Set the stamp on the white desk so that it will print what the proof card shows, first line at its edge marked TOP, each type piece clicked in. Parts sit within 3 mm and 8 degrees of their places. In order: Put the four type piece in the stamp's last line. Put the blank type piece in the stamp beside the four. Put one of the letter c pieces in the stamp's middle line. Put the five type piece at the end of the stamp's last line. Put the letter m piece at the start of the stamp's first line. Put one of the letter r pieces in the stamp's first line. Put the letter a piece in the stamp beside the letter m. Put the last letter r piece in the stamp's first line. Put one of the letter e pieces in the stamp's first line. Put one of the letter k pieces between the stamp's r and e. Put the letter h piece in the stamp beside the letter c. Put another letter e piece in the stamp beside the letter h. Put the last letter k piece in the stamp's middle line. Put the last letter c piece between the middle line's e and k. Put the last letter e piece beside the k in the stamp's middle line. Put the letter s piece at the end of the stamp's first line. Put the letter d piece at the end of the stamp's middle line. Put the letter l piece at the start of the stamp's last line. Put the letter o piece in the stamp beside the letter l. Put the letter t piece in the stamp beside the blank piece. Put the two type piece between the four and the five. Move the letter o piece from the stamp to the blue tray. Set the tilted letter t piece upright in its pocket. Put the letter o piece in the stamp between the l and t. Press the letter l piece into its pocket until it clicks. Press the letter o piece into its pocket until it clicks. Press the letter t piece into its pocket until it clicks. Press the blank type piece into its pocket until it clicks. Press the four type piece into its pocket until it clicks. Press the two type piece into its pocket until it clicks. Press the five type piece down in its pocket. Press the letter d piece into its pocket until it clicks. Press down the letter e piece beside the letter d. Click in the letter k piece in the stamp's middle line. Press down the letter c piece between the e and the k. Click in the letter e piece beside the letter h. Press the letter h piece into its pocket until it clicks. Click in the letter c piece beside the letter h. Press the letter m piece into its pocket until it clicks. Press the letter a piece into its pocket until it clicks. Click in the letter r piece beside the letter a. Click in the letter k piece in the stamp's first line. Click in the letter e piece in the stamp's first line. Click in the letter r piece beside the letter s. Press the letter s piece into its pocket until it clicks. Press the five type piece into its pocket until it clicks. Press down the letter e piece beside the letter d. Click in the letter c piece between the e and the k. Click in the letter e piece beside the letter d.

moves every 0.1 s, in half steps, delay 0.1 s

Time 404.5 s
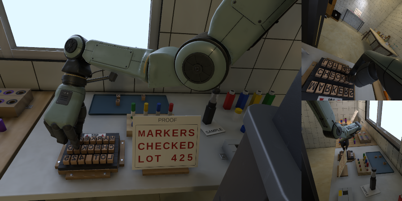C532 R454601347500600500479500402000t517549649i523561650m508554577r486551568e530531338

R544500504m500499508r500498507
R553502504t502504499i500497499m500500505r500499505
R540502503
R521504503t502503499i500498499m500500501
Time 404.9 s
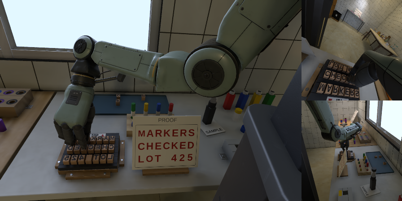C532 R461602347500600500479500402000t517548649i522563651m508553586r487548577e537533336

R507510501t502502499i500499500m500500501r500500501
R500516500t502502499i500501500m500500502
R500522497i501500500r500500501
R503526497t502504499i501498499m500499500r500501500
